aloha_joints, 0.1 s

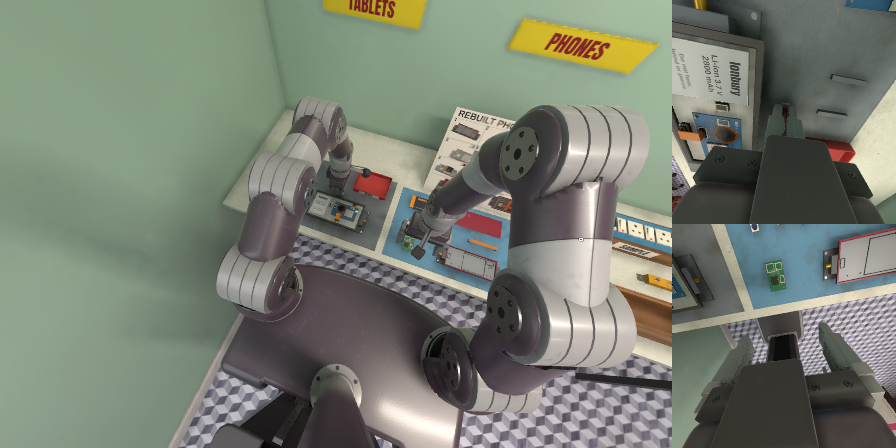R joints -19 20 27 119 0 14 20, 338 -91 165, 0 0 -100, 0 -100 0, 94. L joints 2 63 20 71 0 26 87, 516 208 19, 0 0 -100, 100 -1 0, 7. Torso joints 813. Camera 1 23 845, 41 16 -90, 36 -93 0
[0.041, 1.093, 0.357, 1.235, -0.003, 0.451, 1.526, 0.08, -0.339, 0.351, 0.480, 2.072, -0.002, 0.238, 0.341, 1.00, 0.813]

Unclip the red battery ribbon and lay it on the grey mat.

[0.041, 1.090, 0.360, 1.239, -0.006, 0.443, 1.529, 0.00, -0.339, 0.351, 0.480, 2.072, -0.002, 0.238, 0.341, 1.00, 0.813]
